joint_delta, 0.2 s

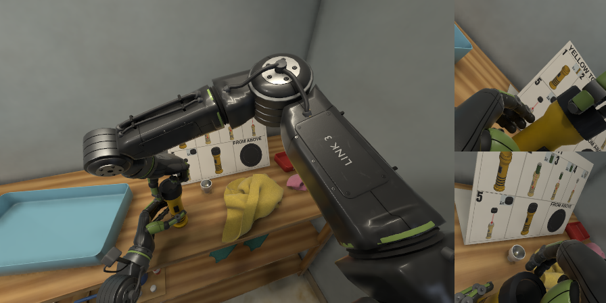R joints 114 2 -109 93 89 -100 137, 463 -11 174, -1 0 -100, 60 -80 0, 68, tips 15 6 125, 24 88 126, 6 88 125, -10 40 66, -22 39 59. L joints -5 8 -22 115 -150 18 -113, 460 -6 94, 36 -93 0, -93 -36 0, 60, tips 15 -9 125, 21 -83 126, 4 -83 126, -12 -84 122, -27 -82 111. Torso joints 352. Base. Head -22 38. Camera 102 -32 553, 73 -30 -62, -37 -93 0

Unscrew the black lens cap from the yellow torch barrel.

R501500501500500500500501t500499500i500500500m500500500r500500500l500500500 L499500501501499500500499t500498500i500502500m500500500l499491498 B500500500
